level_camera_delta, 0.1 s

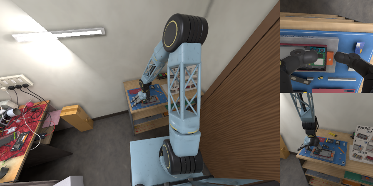R 40 799 572, -1 100 0, -96 -1 -27, 31, tips 0 -29 158, 30 125 156, 0 26 161, -30 123 159. Camera 851, 0 75 66, 100 0 0

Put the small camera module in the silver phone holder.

R500495500500500500499t500500500i500500499m500500500r500502498
